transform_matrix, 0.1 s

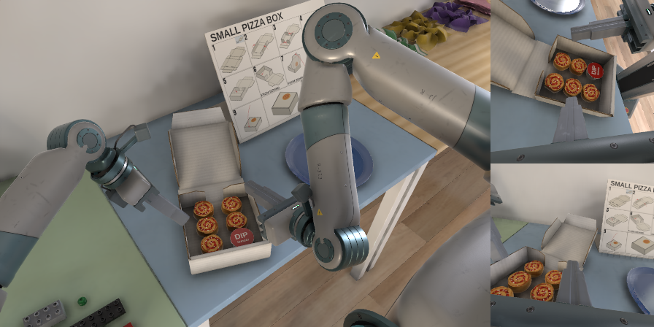R 498 33 822, 94 4 -34, 4 -100 0, 0. L 519 194 807, -26 -49 -83, -95 -4 31, 0. Base. Camera 71 332 1421, 59 -39 -71, -54 -84 1
right matrix: 0.337 0.042 0.940 0.498 0.015 -0.999 0.039 0.033 0.941 0.001 -0.338 0.822; gripper: 0.000
left matrix: 0.184 -0.949 -0.256 0.519 -0.871 -0.037 -0.490 0.194 0.455 0.313 -0.833 0.807; gripper: 0.000
base: 0.000 0.000 0.000

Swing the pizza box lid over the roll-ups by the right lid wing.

right matrix: 0.341 0.039 0.939 0.499 0.018 -0.999 0.035 0.032 0.940 0.005 -0.341 0.821; gripper: 0.003
left matrix: 0.187 -0.950 -0.251 0.519 -0.875 -0.045 -0.482 0.193 0.446 0.310 -0.840 0.800
